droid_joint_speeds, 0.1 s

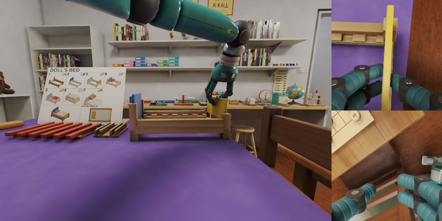R joints 135 105 -85 133 111 -91 -122, 375 -293 970, 9 0 -100, -100 0 -9, 25, tips 0 -22 145, 12 21 146, -12 21 147. L joints 127 42 -98 56 -96 79 -11, 735 196 906, 35 31 -88, 60 -80 -5, 2, tips 0 10 145, 12 -9 146, -12 -9 147. Torso joints 367. Base. Head 34 9. Camera 170 52 949, 82 56 -15, 56 -83 0

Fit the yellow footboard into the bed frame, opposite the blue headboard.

[0.00, 0.00, 0.00, 0.00, 0.00, 0.00, 0.00, 0.80, 0.000, 0.000, 0.000, 0.000, 0.000, 0.000, 0.000, 0.000, 0.000, -0.03, -0.01, -0.01, 0.01, -0.02, -0.03, 0.02, 1.00, 0.000, 0.000, 0.000, 0.000, 0.000, 0.000, 0.000, 0.000, 0.000, 0.000, 0.000, 0.000, 0.00, 0.00, 0.00]
